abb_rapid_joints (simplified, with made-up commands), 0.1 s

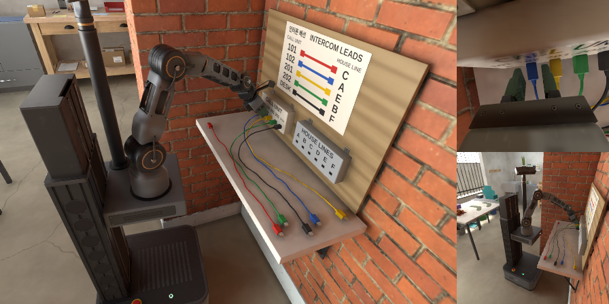R joints -24 16 104 -26 25 37, 569 191 114, 62 8 -78, 12 -99 -1, 32. Torso joints 399. Base. Camera 116 -806 679, 24 77 -59, 96 -26 5
MoveAbsJ [-24.2,15.6,104.0,-25.7,24.9,37.3], v10, fine, tool0;
g_MoveTo 31.6;
Set_torso [398.9];
Set_base [0.0,0.0,0.0];

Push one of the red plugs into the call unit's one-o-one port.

MoveAbsJ [-24.6,13.2,105.0,-25.0,26.3,36.8], v100, fine, tool0;
